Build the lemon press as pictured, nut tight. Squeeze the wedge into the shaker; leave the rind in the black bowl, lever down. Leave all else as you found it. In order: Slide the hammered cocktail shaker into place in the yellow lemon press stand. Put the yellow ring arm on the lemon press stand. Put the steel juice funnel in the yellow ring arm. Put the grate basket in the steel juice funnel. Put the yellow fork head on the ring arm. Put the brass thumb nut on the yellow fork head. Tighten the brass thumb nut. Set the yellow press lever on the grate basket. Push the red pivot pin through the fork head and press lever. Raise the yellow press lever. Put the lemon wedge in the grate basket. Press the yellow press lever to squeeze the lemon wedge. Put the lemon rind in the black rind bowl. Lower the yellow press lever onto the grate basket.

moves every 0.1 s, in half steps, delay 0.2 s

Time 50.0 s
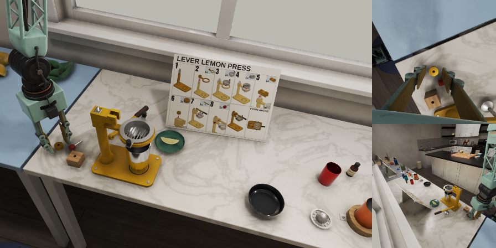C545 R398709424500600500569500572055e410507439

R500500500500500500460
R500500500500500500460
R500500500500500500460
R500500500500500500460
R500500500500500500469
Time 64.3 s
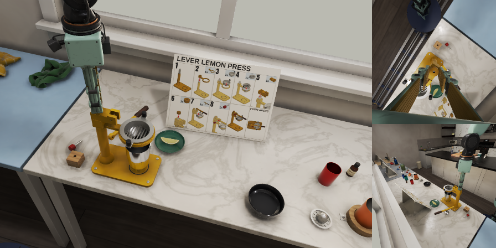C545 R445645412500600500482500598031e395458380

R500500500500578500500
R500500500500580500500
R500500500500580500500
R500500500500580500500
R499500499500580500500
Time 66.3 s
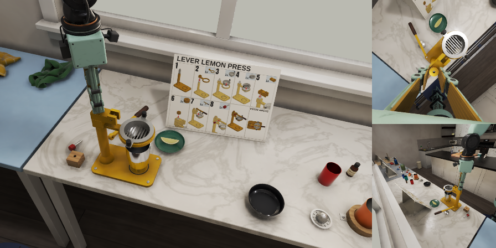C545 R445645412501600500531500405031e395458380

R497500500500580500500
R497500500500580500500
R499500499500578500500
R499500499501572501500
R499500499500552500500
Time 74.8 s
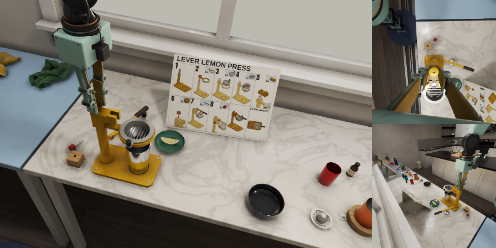C545 R445645412500600500541500591031e396458380

R500500500500526500500
R500500500500528500500
R499500499500526500500
R500500497500538500500
R499502499500560500500
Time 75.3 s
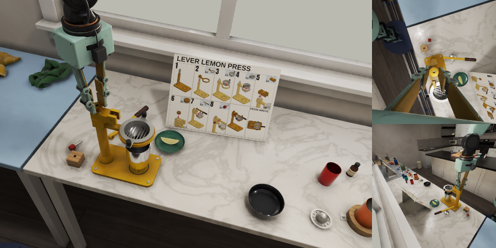C545 R445645412500600500563500578031e396458380

R499502499500576500500
R499502499500580500500
R499502499500580500500
R499502499500580500500
R499502499500580500500
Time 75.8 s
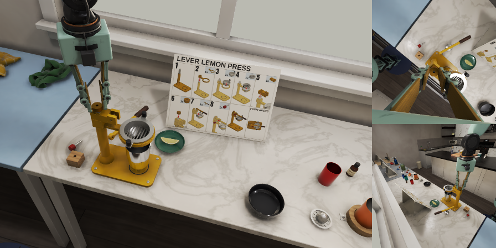C545 R445645412500600500596500527031e396458380

R499502499500580500500
R499502499500580500500
R499502499499580501500
R499502499499580501500
R499502499500580500500
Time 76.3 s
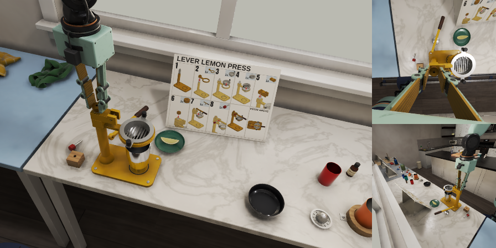C545 R445645412501600500588500453031e396458380

R499502499501580499500
R499502499500580500500
R499502499500578503500
R499502499500576503500
R499502499500560500500
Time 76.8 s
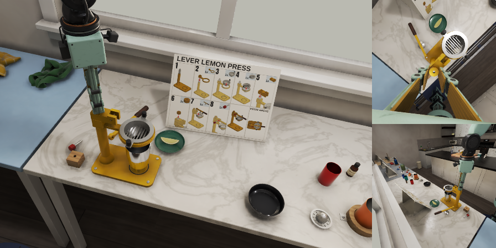C545 R445646412501600500531499405031e395458380

R497500500500540500500
R497500500500528500500
R499502499501526501500
R499502499501526501500
R499502499500526500500
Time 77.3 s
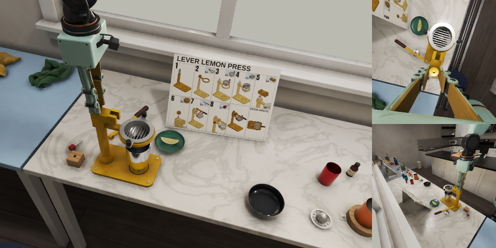C545 R445646412501600500486500401030e395458380

R497500500500526500500
R497500500500534500500
R499502499501554501500
R499502499501572501500
R499502499501578501500
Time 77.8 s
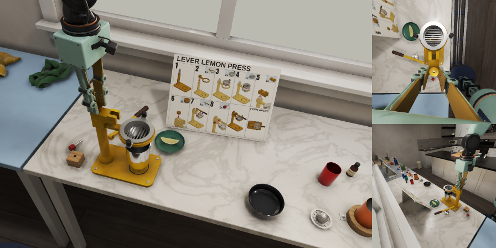C545 R445646412501600500457500410030e395458380

R497502500500580500500
R499502501500576500500
R499502501500556500500
R499502499501538501500
R499502499501530501500
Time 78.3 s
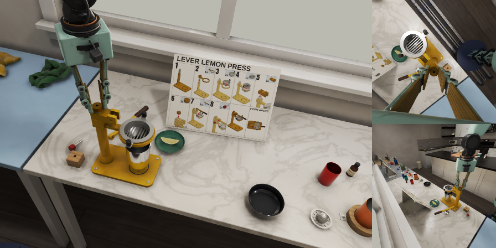C545 R445646412501600499409500459030e395458381

R500502500500526500500
R500502500500526500500
R499502501500526500500
R500500500501526501500
R500502500501534501500
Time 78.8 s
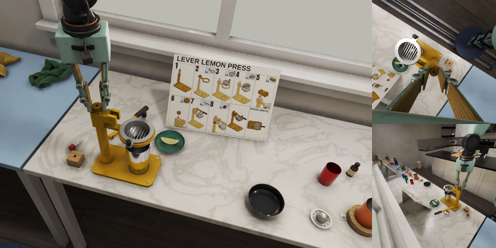C545 R445646412501600500401501486030e396458380

R500502500500556500500
R499502501500574500500
R499502501500578500500
R500502500500578500500
R500502500500558500500
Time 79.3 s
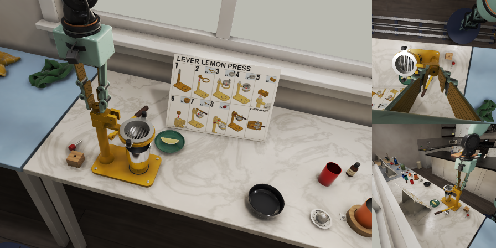C545 R445646412500600500407500536030e396458380

R500502500500526500500
hold
hold
R500500500500500500500
hold
hold
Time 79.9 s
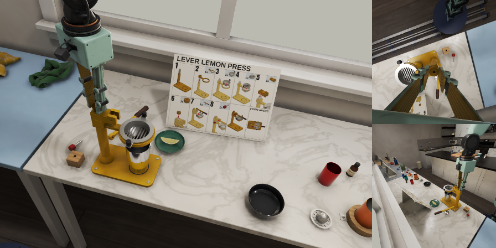C545 R445646412500600500424500565030e396458380

hold
R500500500500500500512
hold
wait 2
R500500500500496500500
R500500500500476500500
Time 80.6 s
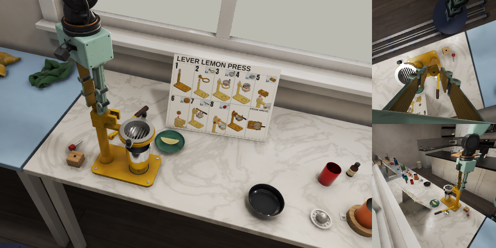C545 R445646412500600500424500565043e396458380

R499500501500454500500
R497500500500434500500
R499500499500424500500
R500500500500420500500
R500502500500420500500
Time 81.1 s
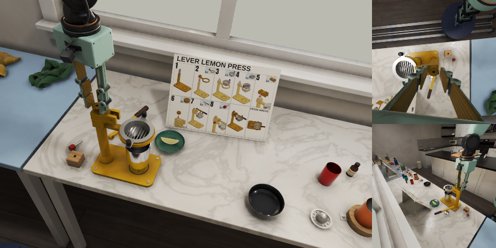C545 R444646412500600500408500538043e396458380

R500502500500420500500
R500500500500420500500
R500498500500420500500
R500500500499420501500
R500500500499420501500
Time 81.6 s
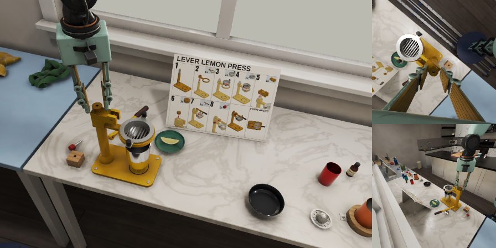C545 R444646412501600500407501464043e396458380

R501500501500420500500
R500500500500420500500
R500500500500420500500
R500500500500420500500
R499500499500420500500
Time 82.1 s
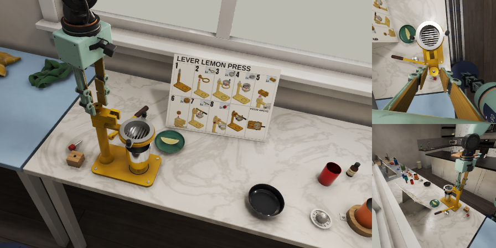C545 R444646412500600500458500409043e396458380

R500500500500422500500
R501500501500422500500
R500500500500440500500
R500500500500472500500
hold
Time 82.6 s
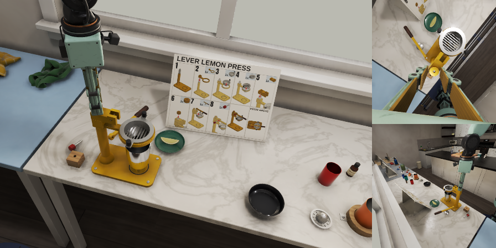C545 R445646412500600500532500405043e396458380

hold
R500500500500500500460
R500500500500500500460
R499500499500500500460
R500500500500500500460
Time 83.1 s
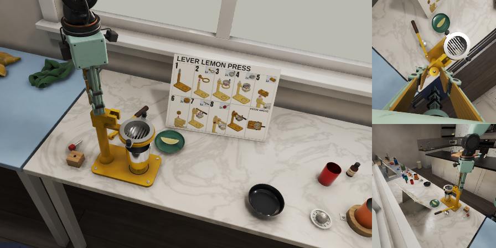C545 R445646412500600500545500410043e396458380

hold
hold
R500500500500504500500
R500500500500526500500
R500500500500550500500
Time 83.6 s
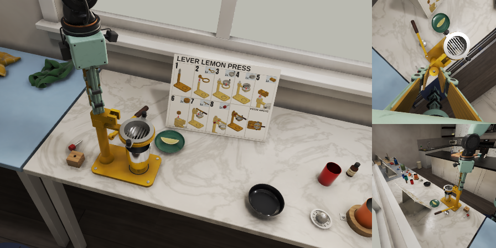C545 R445646412500600500544500410031e396458380

R500500500500566500500
R500500500500576500500
R500500500500578500500
R500500500500580500500
R500500500500582500500
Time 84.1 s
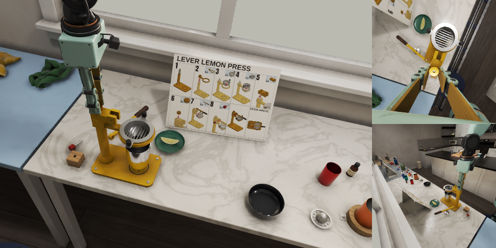C545 R444646412500600500490500400031e396458380

R500500500500580500500
R499500499500578500500
R499500499500580500500
R499500499500582500500
R499500499500582500500
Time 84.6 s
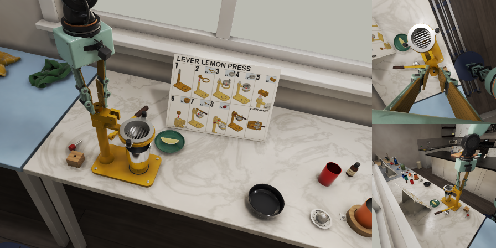C545 R445646412500600500424500435031e396458380

R499500499500582500500
R500500500500496500500
hold
hold
hold
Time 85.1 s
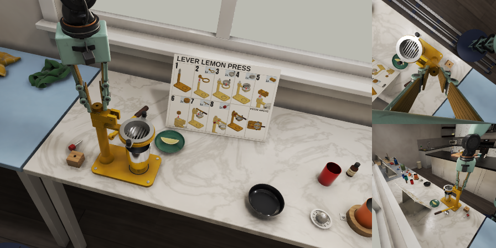C545 R445646412502600500405502470031e395458380

hold
R499500499501514499500
R500500497500528500500
R500500497500540500500
R499500499500548500500
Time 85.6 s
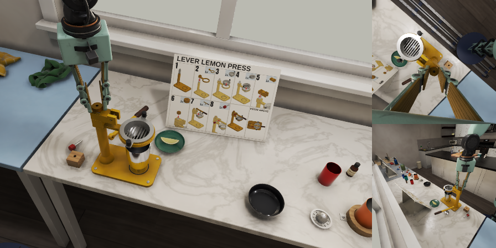C545 R445646412501600500404501472031e396458380

R499500499500548500500
R499500499500540500500
R500500500500524503500
hold
hold
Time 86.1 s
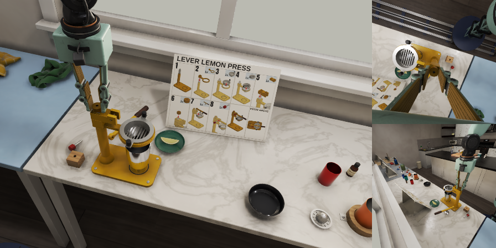C545 R445646412500600500400500510031e396458380

R500500500501498499514
hold
hold
hold
R499496501
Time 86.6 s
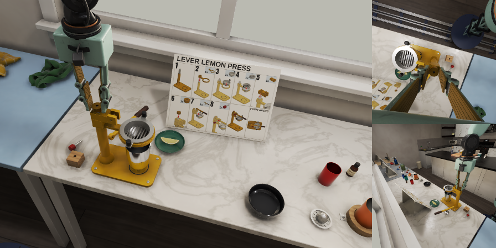C545 R445646412500600501401500511041e396458380

R501476504500488500500
R502458509500472500500
R506460516500454500500
R509474525499440499500
R510486526497434500500
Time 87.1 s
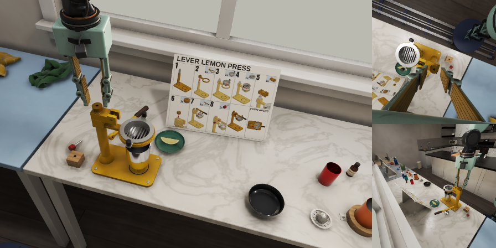C545 R445640413500600501400500496045e393456378

R509486525499432501500
R510488523501432501500
R509490525501432501500
R509492525500434500500
R510496526501434499500
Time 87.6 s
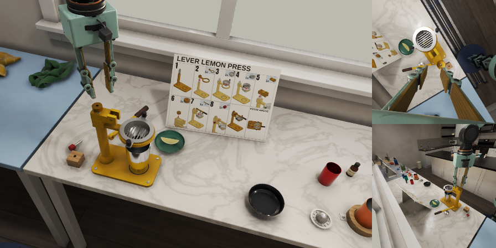C545 R447636420500600500422500438045e390455380

R509500525501432499500
R509500525500432500500
R509506525500432500500
R509518525500434500500
R509534525501434499500
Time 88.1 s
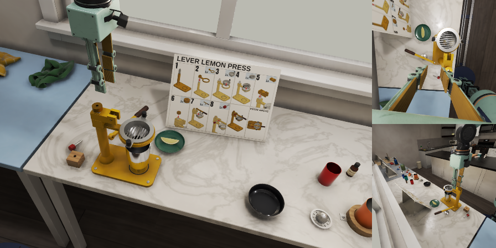C545 R450635426500600499476500403045e391457383

R510550526501434499500
R510572523501434499500
R509592522503438500500
R507606520503444500500
R506608519501448499500
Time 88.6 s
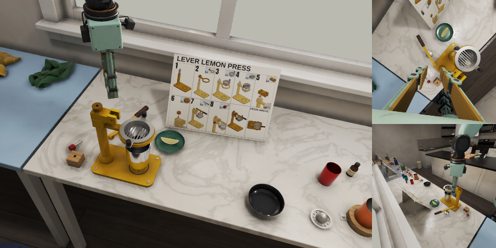C545 R452649433500600499538499407045e399464392

R506610519501450499500
R506606519503452497500
R505588514503460497500
R502562511503472497500
R501532504503486497500
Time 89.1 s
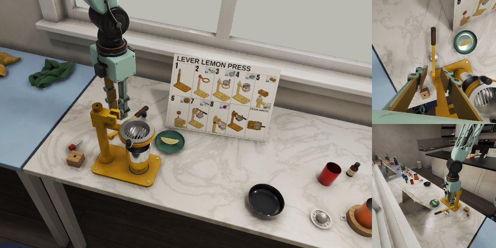C545 R454678438499600499577500436045e415484407

hold
R499498499501500499500
hold
R501504501500500500491
R501522501
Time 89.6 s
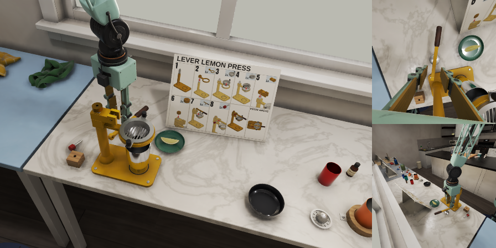C545 R454684439500600500583500444045e419490411

R500542503
R500554503
R500552500500498497500
R500546500
R500536500501500499500
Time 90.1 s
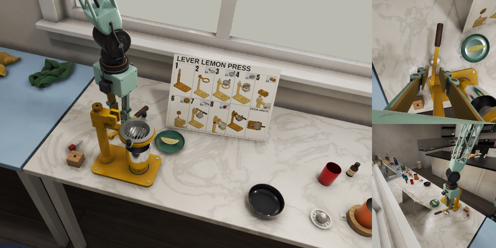C545 R455693440500600500583500444036e423496414

R500518500
R500504500
hold
hold
hold
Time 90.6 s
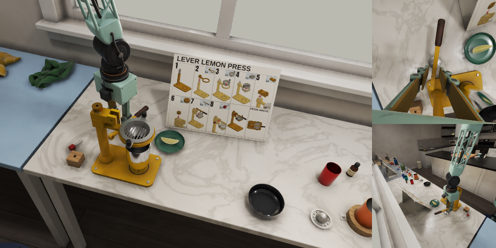C545 R454699440500600500583500444036e426502417

hold
R500500500500500500464
hold
hold
hold
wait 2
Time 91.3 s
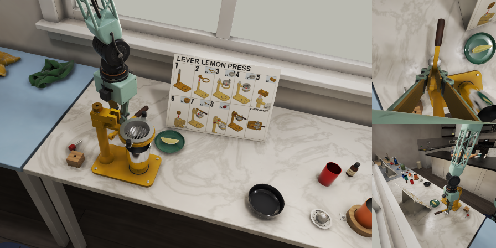C545 R454699440500600500583500444014e426502417

R501482499
R501450499500502500500
R502416496500506500500
R503396489500512500500
R507390483500516500500
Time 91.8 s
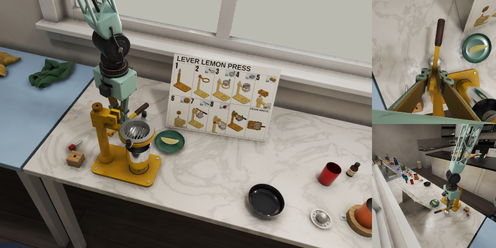C545 R455692439500600500582500443013e424498415

R508388482499518501500
R508390482499518501500
R509390483499518501500
R509390483500518500500
R509388483500518500500
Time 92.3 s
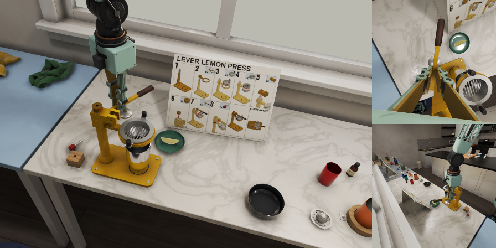C545 R456663435501600500573500431013e411477401

R511390479500522500500
R513394472499528501500
R519414461499540501500
R527440446500556500500
R530476438500564500500
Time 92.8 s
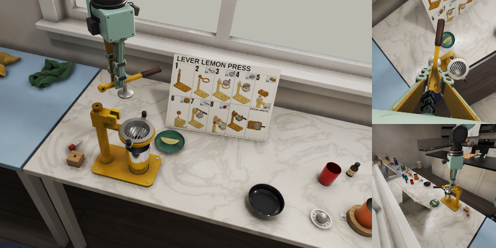C545 R459634429501600500555500417013e397461385

R532506434500568500500
R532536434499568499500
R530558435499566499500
R524566449499552499500
R514562471499528499500
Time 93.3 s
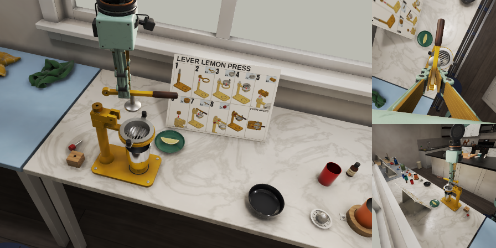C545 R467634411500600501496501400013e399458375

R505544488497512497500
R501518499
hold
hold
R500500500
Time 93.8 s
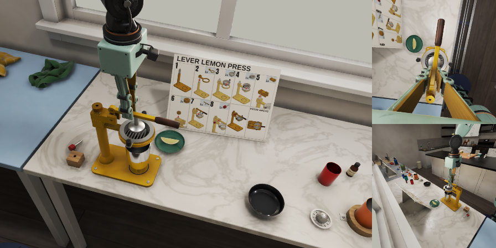C545 R470645406500600500476501403013e409464375

hold
hold
R501500499
hold
hold
hold
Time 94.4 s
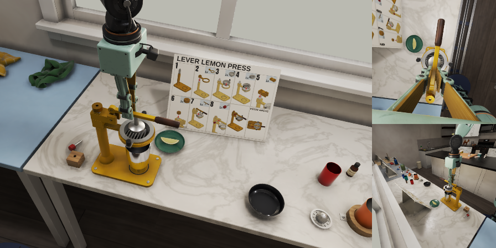C545 R470646406500600500476500403013e409464375

R500500500
R499504501
hold
hold
hold
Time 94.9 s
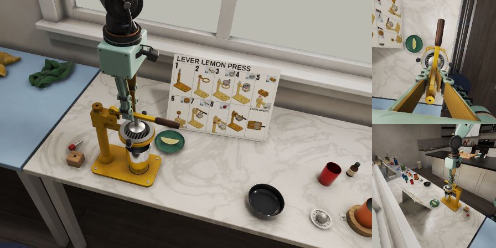C545 R470647406500600500476500403013e409465376

hold
hold
hold
R500496500
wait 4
R500498497
R500500497
hold
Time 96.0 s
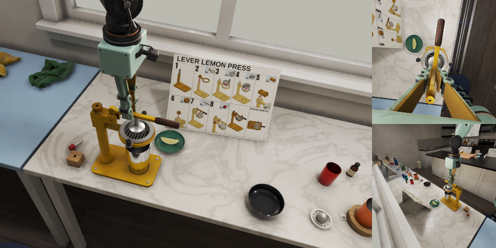C545 R470646406500600500476500403013e409465376

R499506501
R499514501
R501522501
R500522500
R500518500
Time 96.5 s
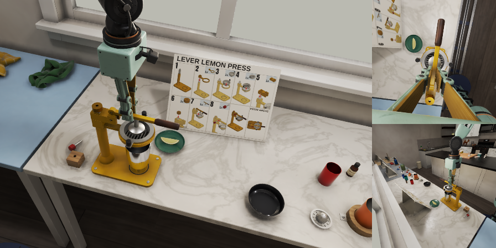C545 R470648406500600500476500403013e410466376

R500512500
R500504500
R500500500
hold
hold
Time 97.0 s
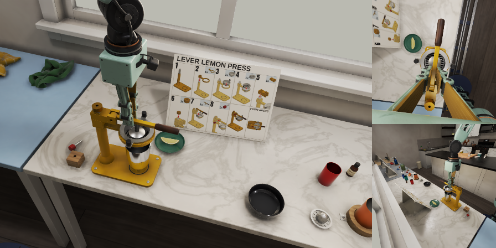C545 R470653406500600500476500403013e413468378

R500500500500500500513
hold
hold
hold
R497484500
R493454501500496500500
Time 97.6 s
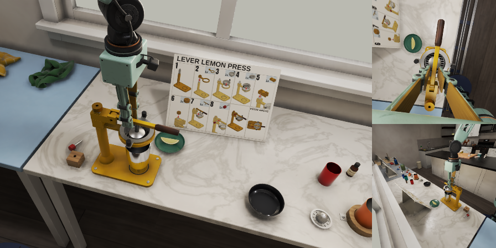C545 R470653406500600500476500403027e414468378

R474434507500484500500
R447436518499464501500
R424446526499448501500
R412452528499442501500
R407464528499440501500
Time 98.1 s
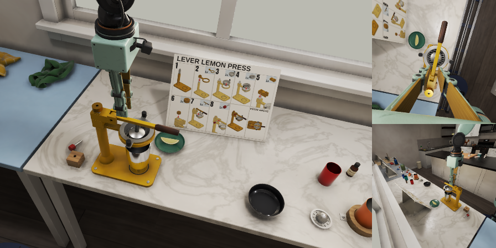C545 R464641407501600500490501401027e403461375

R405480532500438503500
R406500531498438504500
R408524529497438506500
R419550527497446508500
R435574521497458508500
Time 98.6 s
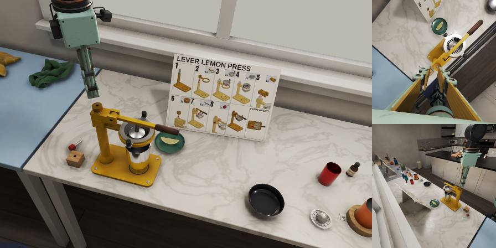C545 R440633415502600500544499410027e384452377

R454590515497468508500
R464598511494476508500
R470600508494480508500
R471600510495482507500
R473598508497482506500
